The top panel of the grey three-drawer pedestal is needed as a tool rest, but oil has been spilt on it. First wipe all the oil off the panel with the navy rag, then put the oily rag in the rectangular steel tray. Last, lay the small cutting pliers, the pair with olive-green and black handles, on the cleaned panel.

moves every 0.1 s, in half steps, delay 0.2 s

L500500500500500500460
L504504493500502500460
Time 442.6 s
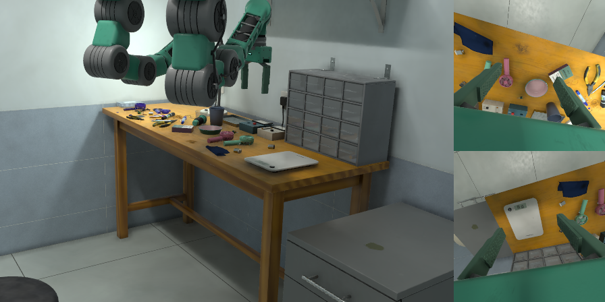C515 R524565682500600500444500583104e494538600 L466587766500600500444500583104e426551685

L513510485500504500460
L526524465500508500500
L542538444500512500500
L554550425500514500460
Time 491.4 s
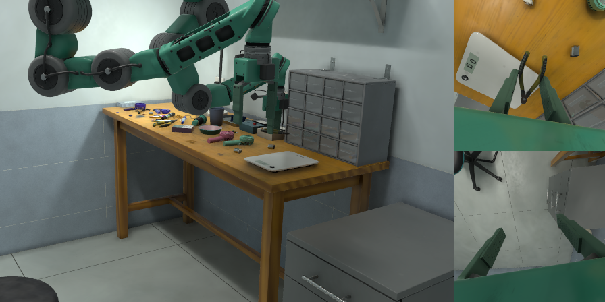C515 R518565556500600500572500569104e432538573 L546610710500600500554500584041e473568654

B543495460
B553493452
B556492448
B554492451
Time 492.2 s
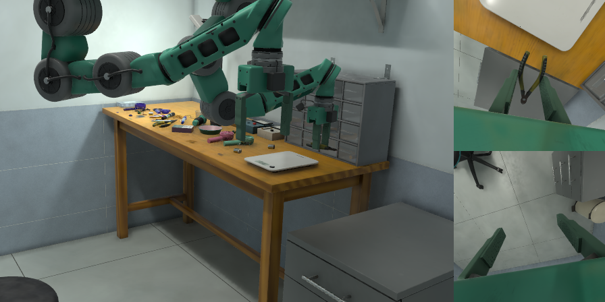C515 R520565511500600500586500552104e439538548 L581610656500600500571500570041e497568619

hold
hold
hold
hold
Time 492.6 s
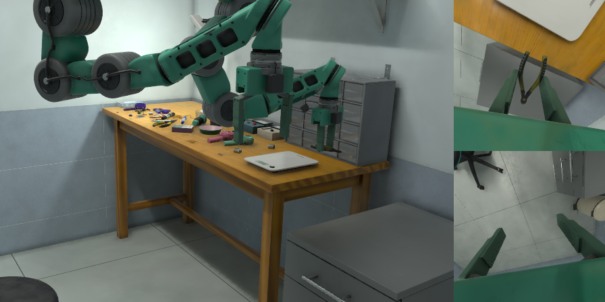C515 R519565510500600500586500551104e440538545 L582610654500600500572500569041e499568615

hold
hold
hold
L506508492500502500500
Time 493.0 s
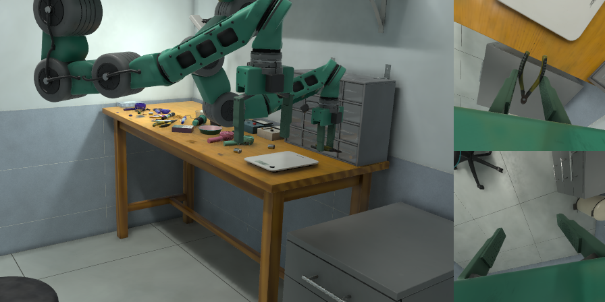C515 R519565510500600500586500551104e440538545 L582610654500600500572500569041e499568615

L512520483500506500500
L525538467500514500500
L536554452500520500500
L546566437500522500500
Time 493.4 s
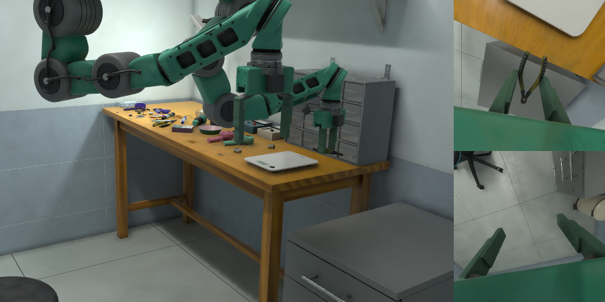C515 R520565510500600500586500551104e440538545 L584613651500600500574500567041e499569615

L551574432500522498500
L553576429500524498500
L553578429500524498500
L552576427500524498500
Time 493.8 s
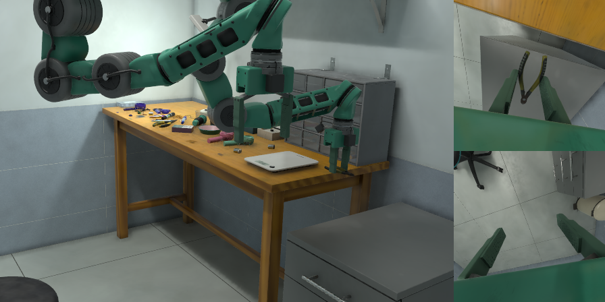C515 R520565510500600500586500551104e440538545 L593627639499600500584501555041e501572617

L553576429500524498500
L553578429500526498500
L551580432500526498500
L542584444500520498500
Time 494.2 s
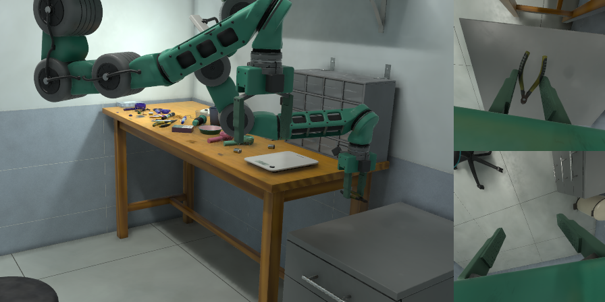C515 R520565510500600500586500551104e440538545 L602640626499600500591501542041e508576619

L531588459500514498500
L516580480
L504562493
L500544500
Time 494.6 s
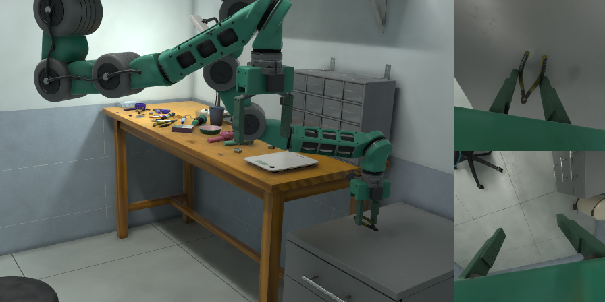C515 R520565510500600500586500551104e440538545 L611660614499600500596501527041e518578619

L500530502500500498515
hold
hold
L500500500
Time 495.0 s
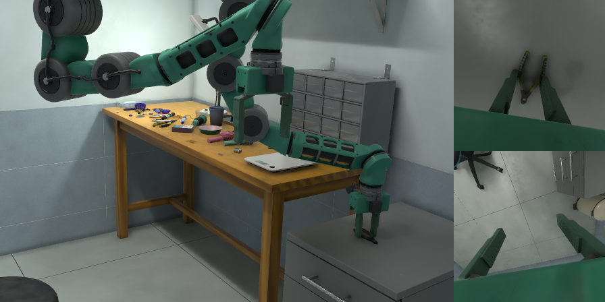C515 R519565510500600500586500551104e440538545 L611668614500600500596500527041e520579619

hold
hold
hold
hold
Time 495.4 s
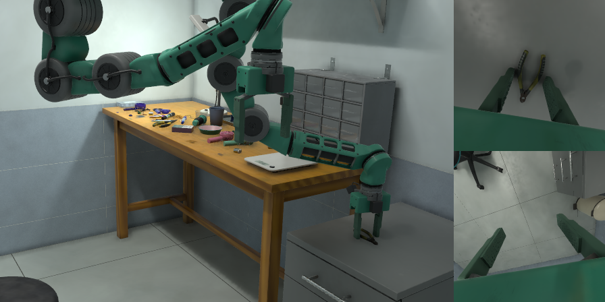C515 R520565510500600500586500550104e440538545 L612668614500600500596500527056e520579619

L496494499
L496482499
L496456501
L496432501500500500540
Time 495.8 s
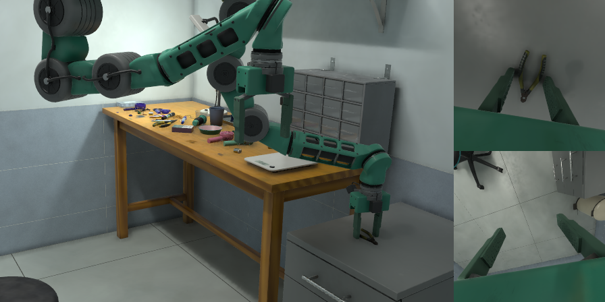C515 R520565510500600500586500550104e440538545 L611667614500600500596500527056e520579619

L488414501500500500540
L480408501500500502540
L475412500500500502540
L477424499500500502540
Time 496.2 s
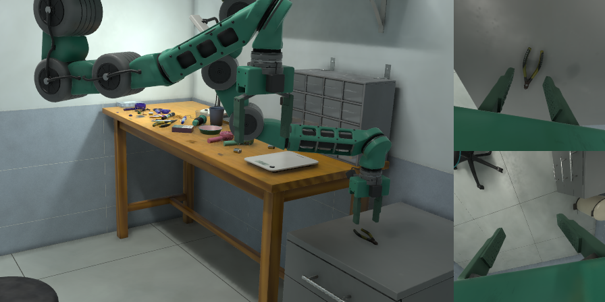C515 R520565510500600500586500550104e440538545 L609653614501600500596499527056e516578619

L484446500500500500540
L488464501500500500538
hold
L498494500
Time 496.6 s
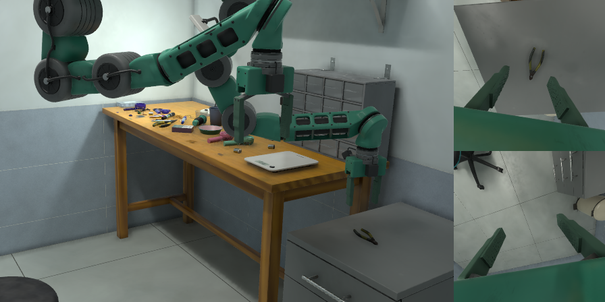C515 R520565510500600500586500550104e440538545 L605639614501600500596499527079e511576619

hold
hold
hold
hold
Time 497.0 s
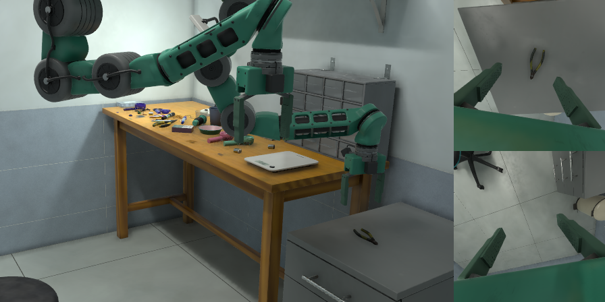C515 R520565510500600500586500550104e440538545 L605638614500600500596499527104e510576619

hold
hold
hold
L500500502
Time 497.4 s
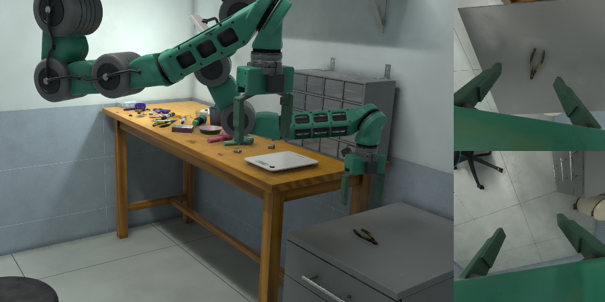C515 R520565510500600500586500550104e440538545 L605638614500600500596500527104e510576619

hold
hold
hold
hold
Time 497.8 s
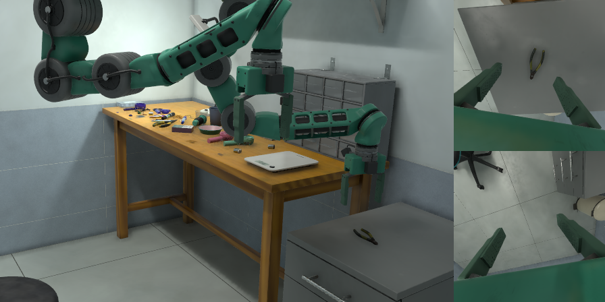C515 R520565510500600500586500550104e440538545 L605638614500600500596500527104e510576619

hold
hold
hold
hold
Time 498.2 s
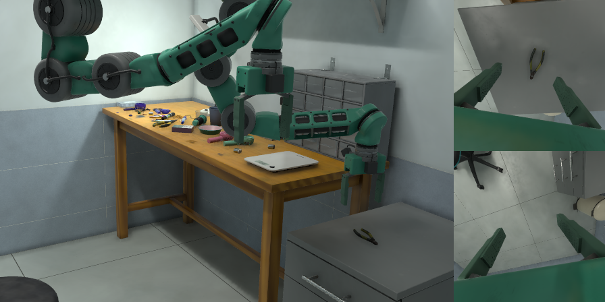C515 R520565510500600500586500550104e440538545 L605638614500600500596500527104e510576619

hold
hold
hold
hold
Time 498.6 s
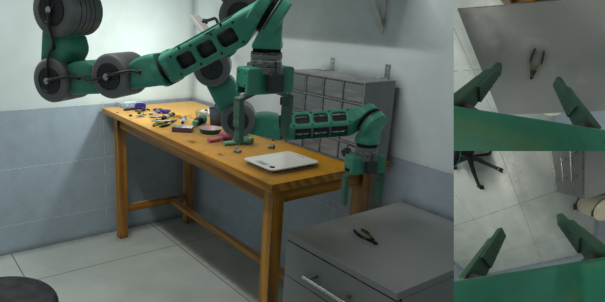C515 R520565510500600500586500550104e440538545 L605638614500600500596500527104e510576619

hold
hold
hold
hold
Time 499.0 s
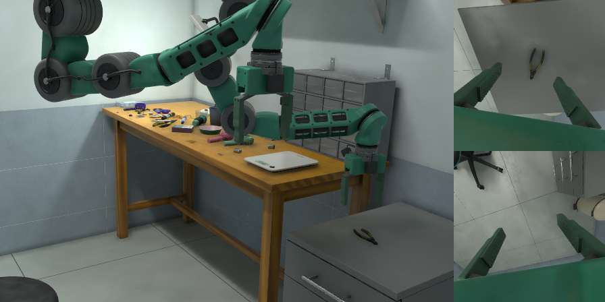C515 R520565510500600500586500550104e440538545 L605638614500600500596500527104e510576619

done
